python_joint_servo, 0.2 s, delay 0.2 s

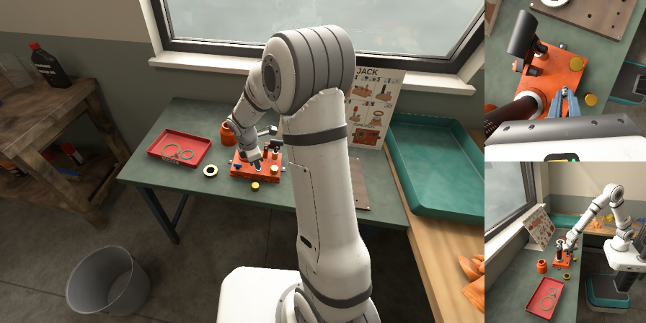R joints -24 31 112 -25 41 -66, 533 141 63, 10 -26 -96, -94 -33 0, 10. Torso joints 488. Base. Camera 1 156 684, 65 5 -75, 8 -100 0
arm.servo_j([-0.415, 0.543, 1.947, -0.439, 0.717, -1.152])
arm.gripper.move(0.010)
torso.move(0.488)
base.move(0.000, 0.000, 0.000)

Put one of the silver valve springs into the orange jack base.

arm.servo_j([-0.363, 0.531, 1.956, -0.274, 0.665, -1.329])
arm.gripper.move(0.000)
